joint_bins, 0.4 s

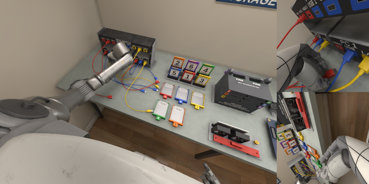R joints -62 17 4 143 95 -39 74, 230 -224 89, 62 71 32, 49 -4 -87, 9, tips 16 33 135, 16 68 135, 7 47 80, -11 44 71. L joints 32 32 -24 76 1 -94 89, 698 452 23, 4 3 -100, -35 -94 -4, 27, tips 15 -29 135, 25 -72 135, 7 -72 135, -11 -43 72. Torso joints 793. Base. Head 22 55. Camera 119 28 637, 53 22 -82, 38 -93 0

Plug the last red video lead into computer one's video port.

128 128 128 129 127 128 129 21 128 128 128 128 128 128 128 128 128 128 128 128 128 128 123 124 130 133 132 66 128 128 128 128 128 128 128 128 128 128 128 128 127 128 128 128 128 128
